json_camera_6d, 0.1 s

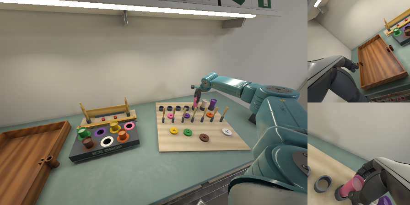R 325 -20 773, 0 84 54, 22 -53 82, 31, tips 16 24 124, 24 70 125, 6 69 125. L -485 214 16, 0 84 54, 62 43 -66, 96, tips 15 12 123, 21 -106 124, 4 -106 125. Base. Head -38 33. Camera 503, 0 -84 -54
{"right": {"position": [0.325, -0.020, 0.773], "rotation": [-0.975, -0.121, 0.184, 0.220, -0.529, 0.819], "gripper": 0.031, "thumb": [0.016, 0.024, 0.124], "index": [0.024, 0.070, 0.125], "middle": [0.006, 0.069, 0.125]}, "left": {"position": [-0.485, 0.214, 0.016], "rotation": [0.788, -0.335, 0.517, 0.615, 0.427, -0.663], "gripper": 0.096, "thumb": [0.015, 0.012, 0.123], "index": [0.021, -0.106, 0.124], "middle": [0.004, -0.106, 0.125]}, "base": [0.000, 0.000, 0.000], "head": [-0.664, 0.575]}

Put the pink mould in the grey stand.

{"right": {"position": [0.317, -0.046, 0.752], "rotation": [-0.976, -0.121, 0.183, 0.219, -0.528, 0.820], "gripper": 0.016, "thumb": [0.016, 0.037, 0.121], "index": [0.023, 0.064, 0.124], "middle": [0.006, 0.061, 0.123]}, "left": {"position": [-0.485, 0.214, 0.015], "rotation": [0.788, -0.335, 0.517, 0.616, 0.427, -0.662], "gripper": 0.096, "thumb": [0.015, 0.012, 0.123], "index": [0.021, -0.106, 0.124], "middle": [0.004, -0.106, 0.125]}, "base": [0.000, 0.000, 0.000], "head": [-0.663, 0.575]}
